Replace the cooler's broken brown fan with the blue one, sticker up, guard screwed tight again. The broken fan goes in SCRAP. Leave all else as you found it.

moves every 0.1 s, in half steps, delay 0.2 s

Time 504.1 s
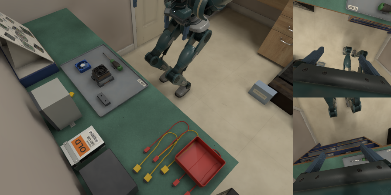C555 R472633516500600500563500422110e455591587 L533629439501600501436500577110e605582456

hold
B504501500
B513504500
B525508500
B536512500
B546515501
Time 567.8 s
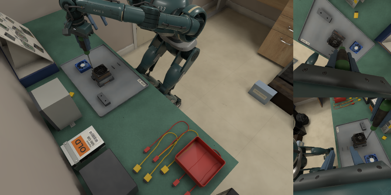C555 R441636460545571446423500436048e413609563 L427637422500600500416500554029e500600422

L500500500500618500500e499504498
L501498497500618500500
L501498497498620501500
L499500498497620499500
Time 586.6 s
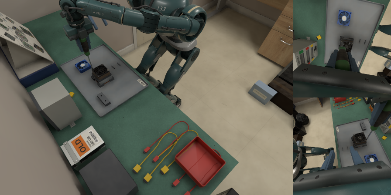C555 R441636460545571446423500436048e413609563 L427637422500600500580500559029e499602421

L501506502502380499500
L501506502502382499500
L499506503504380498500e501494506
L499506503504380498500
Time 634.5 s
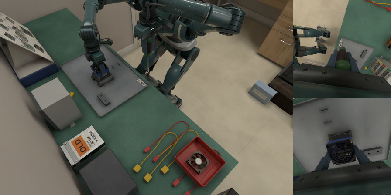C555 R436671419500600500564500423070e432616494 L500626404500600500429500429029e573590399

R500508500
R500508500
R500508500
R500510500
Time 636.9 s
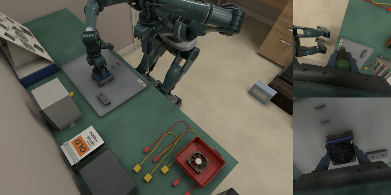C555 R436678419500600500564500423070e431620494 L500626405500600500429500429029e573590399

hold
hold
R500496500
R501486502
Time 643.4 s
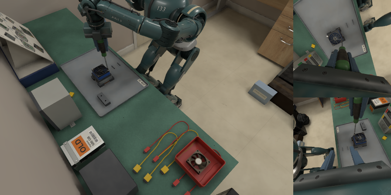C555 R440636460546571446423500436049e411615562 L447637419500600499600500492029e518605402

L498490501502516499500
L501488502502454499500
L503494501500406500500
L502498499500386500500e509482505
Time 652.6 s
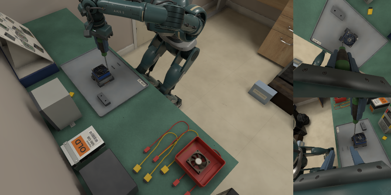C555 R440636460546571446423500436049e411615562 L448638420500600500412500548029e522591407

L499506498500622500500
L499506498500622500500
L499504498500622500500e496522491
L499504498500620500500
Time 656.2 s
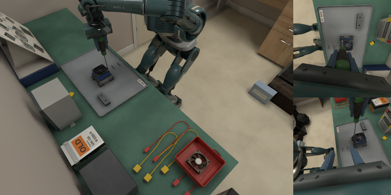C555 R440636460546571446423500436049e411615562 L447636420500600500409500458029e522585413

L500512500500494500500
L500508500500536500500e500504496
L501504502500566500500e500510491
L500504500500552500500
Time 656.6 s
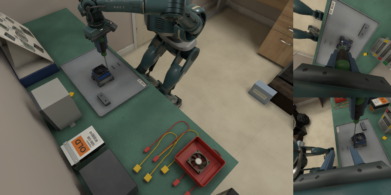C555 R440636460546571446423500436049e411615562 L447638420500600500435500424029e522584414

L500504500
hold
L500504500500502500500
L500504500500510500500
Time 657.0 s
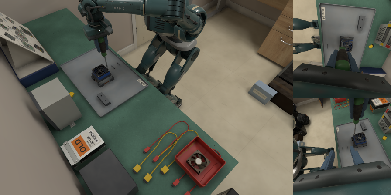C555 R440636460546571446423500436049e411615562 L447638420500600500414500449029e522586412

L500504500500544500500
L500504500500582500500e498516486
L502504499500604500500
L502504499500616500500
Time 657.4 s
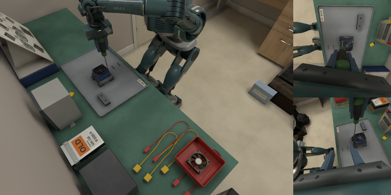C555 R440636460546571446423500436049e411615562 L447638420500600500411500455029e522586412

L502506499500620500500e498522481
L502506499500618500500
L502506499498620501500
L501506497499622498500e496522486
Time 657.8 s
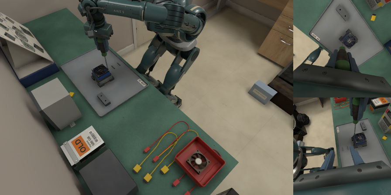C555 R440636460546571446423500436049e411615562 L448638420500600500405500531029e522591408

L499504498499620498500
L499504498500620500500
L501504497500620500500e497520488
L499504498500622500500
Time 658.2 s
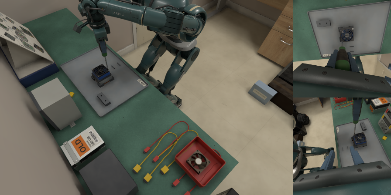C555 R440636460546571446423500436049e411615562 L448638420500600499475501597029e521595405

L499504498500622500500e496518491
L499504498500620500500
L497504499500618500500
L497504499500620500500e493518494
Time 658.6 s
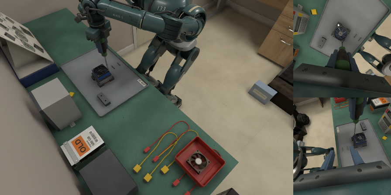C555 R440636460546571446423500436049e411615562 L448638419500600499560501580029e520599403

L497504499500622500500
L498504501500622500500
L498504501500620500500e494514496
L498504501500614500500
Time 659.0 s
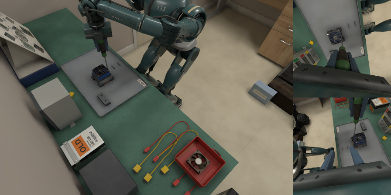C555 R440636460546571446423500436049e411615562 L448638419500600499600500503029e518603402

L498496501502572499500e495502503
L500490500502516499500e502484508
L503488501500456500500e509472509
L502494499500408500500e510476506
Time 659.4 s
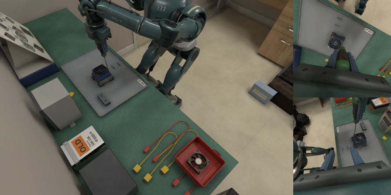C555 R440636460546571446423500436049e411615562 L447637419500600500576500435029e517605402

L502498499501386502500
L502500499502382499500e509484505
L502500499502382499500
L501498502500382500500e508482507
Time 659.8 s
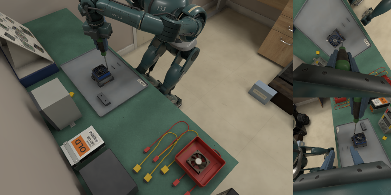C555 R440636460546571446423500436049e411615562 L447636419500600500599500486029e519600403

L501500502500382500500
L503500501502380499500e507480510
L501500502503382501500
L501498502500382500500e508478512
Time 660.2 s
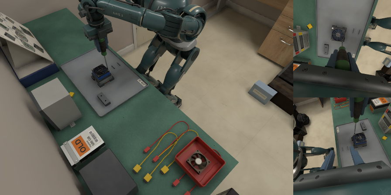C555 R440636460546571446423500436049e411615562 L448636419500600500573500568029e520596405

L501500502502384499500
L499498503502384499500e504480514
L499500503502382499500
L499498503500382500500
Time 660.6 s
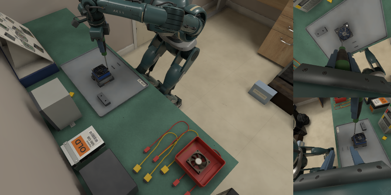C555 R440636460546571446423500436049e411615562 L448636420500600500493500600029e522592407

L498500501501382502500
L498500501501382502500e505480515
L500500500502382499500
L498498501502382499500e501478521
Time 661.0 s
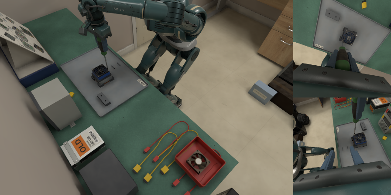C555 R440636460546571446423500436049e411615562 L448636420500600500418500557029e522589410

L497498499501382502500
L499498498500386500500e501498502
L500502500502406499500
L499506498502430499500
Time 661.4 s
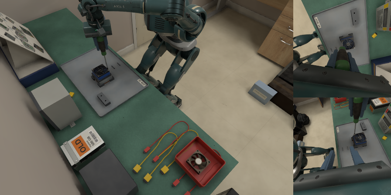C555 R440636460546571446423500436049e411615562 L447636420500600500404500471029e523584414

L500508500500460500500
L501510502498492501500
L500508500500538500500
L500504500500568500500
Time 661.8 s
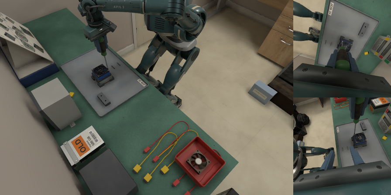C555 R440636460546571446423500436049e411615562 L447637420500600500433500426029e522584414

L500504500500552500500
hold
hold
hold
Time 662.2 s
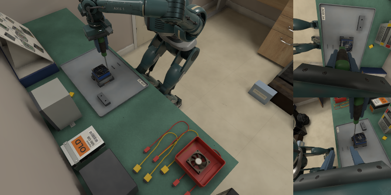C555 R440636460546571446423500436049e411615562 L447638420500600500413500451029e522586411

L500504500500542500500e500504496
L502504499500586500500
L502506499500608500500e499520483
L502506499500616500500
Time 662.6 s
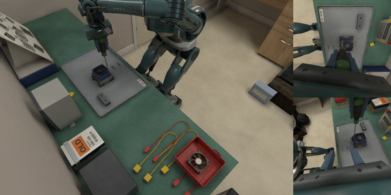C555 R440636460546571446423500436049e411615562 L447638420500600500407500463029e522587411

L502506499499618498500
L502506499499620498500e497522484
L502506499500620500500
L502506499500620500500
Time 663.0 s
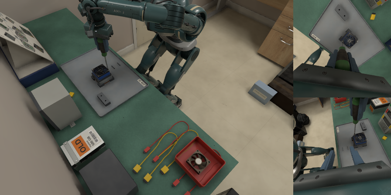C555 R440636460546571446423500436049e411615562 L448638420500600500410500544029e522591407

L499504498500620500500e495522489
L499504498500618500500
L499504498500618500500e496518491
L499504498500622500500
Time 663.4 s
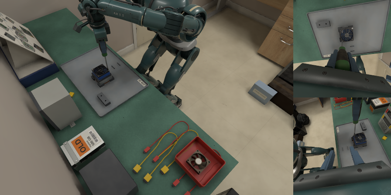C555 R440636460546571446423500436049e411615562 L448638420500600500479500598029e521596405

L499504498500622500500
L497504499500622500500e492520493
L497504499500620500500
L498504501500622500500e493516494
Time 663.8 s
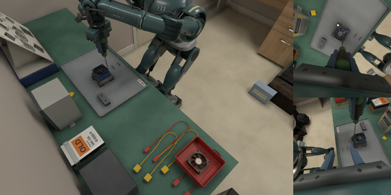C555 R440636460546571446423500436049e411615562 L448638419500600499563501578029e520600403

L498504501500620500500
L498504501500620500500
L498504501500620500500e496512497
L498504501500612500500
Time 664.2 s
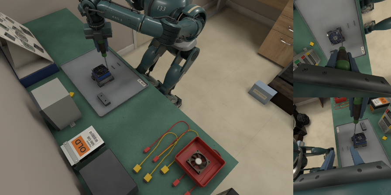C555 R440636460546571446423500436049e411615562 L448638419500600500599500511029e518603402

L498496501500572500500
L498490501502520499500e501486506
L500488500502456499500e509472509
L502494499500406500500e511474508
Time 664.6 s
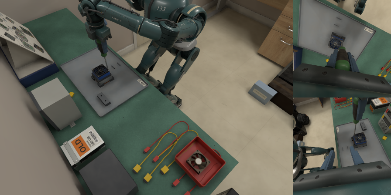C555 R440636460546571446423500436049e411615562 L447638419499600499576500435029e517605402

L502500499500386500500
L502500499502382499500e509484505
L503498501502382499500
L503498501500382500500
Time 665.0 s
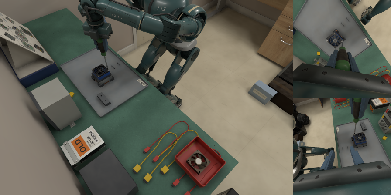C555 R440636460546571446423500436049e411615562 L447636419500600500596500472029e519600403

L503500501500382500500e508480507
L503500501502382499500
L501498502503382501500e507480510
L499500503500382500500
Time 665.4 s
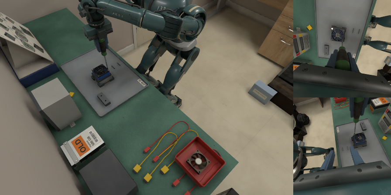C555 R440636460546571446423500436049e411615562 L448636419500600500575500566029e520597404

L501498502500382500500e504478514
L501498502503382501500
L499500503503380501500
L498500501502380499500
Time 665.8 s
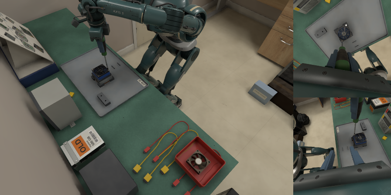C555 R440636460546571446423500436049e411615562 L448636420500600499497501600029e521592407

L498500501502384499500e501480515
L498500501500384500500
L498498501500382500500e503476521
L498498501501380502500
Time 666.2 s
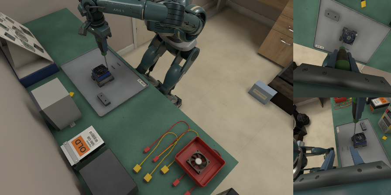C555 R440636460546571446423500436049e411615562 L448637420500600500420500559029e522589409

L500498500501382502500
L500500500502386499500e499498503
L499502498502406499500
L499506498500428500500
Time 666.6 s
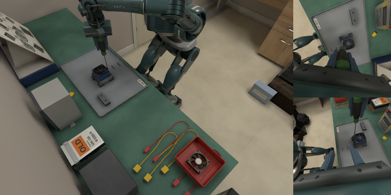C555 R440636460546571446423500436049e411615562 L448636420500600500403500474029e523584413

L500508500500460500500
L499510503500492500500
L500508500500538500500
L502504499500568500500
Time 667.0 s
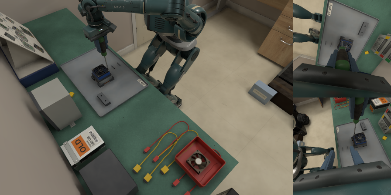C555 R440636460546571446423500436049e411615562 L447637420500600500429500429029e522584413

L502504499500552500500
L500504500
hold
hold
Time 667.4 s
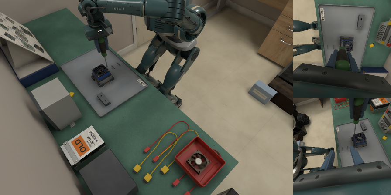C555 R440636460546571446423500436049e411615562 L448638420500600500411500454029e522587411

L500504500500544500500e500506496
L500504500500586500500
L502504499500608500500
L502504499500616500500e499520483
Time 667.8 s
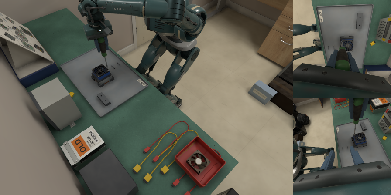C555 R440636460546571446423500436049e411615562 L448638420500600500406500466029e522587411

L502504499500618500500
L502504499500620500500
L502504499500620500500e496520486
L499504498500618500500
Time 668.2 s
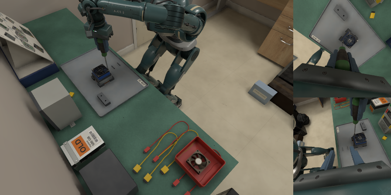C555 R440636460546571446423500436049e411615562 L448638420500600500412500548029e522591407

L499504498500620500500
L499504498500620500500e497522488
L499504498500620500500
L499504498500620500500e496518491
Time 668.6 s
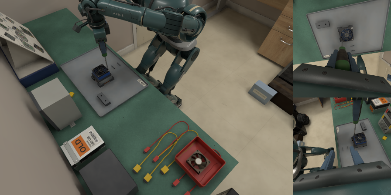C555 R440636460546571446423500436049e411615562 L448638420500600500482500598029e520596405

L499504498500620500500
L499504498500620500500
L497504499500622500500e495518494
L498504501500620500500
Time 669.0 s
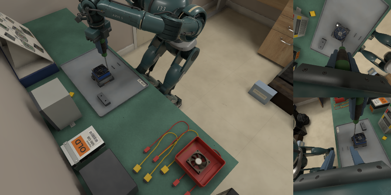C555 R440636460546571446423500436049e411615562 L448638419500600499565500576029e519600403

L498504501500620500500
L498504501500620500500e496516495
L498504501502622499500
L498502501502612499500e495512498
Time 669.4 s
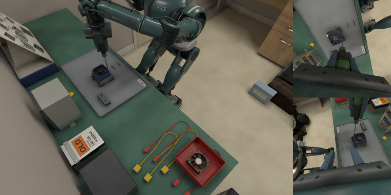C555 R440636460546571446423500436049e411615562 L448638419500600499600500508029e518604402

L498496501502570499500
L501488502502518499500e505482506
L503488501500456500500e511472508
L502494499500406500500e512476506
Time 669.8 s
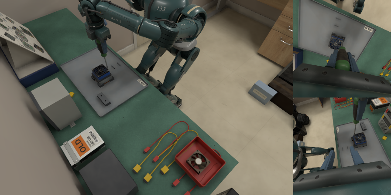C555 R440636460546571446423500436049e411615562 L447638419500600500571500430029e517606402

L501500497501386502500
L502500499500382500500e509484505
L503498501502382499500
L501498502502382499500e508482507
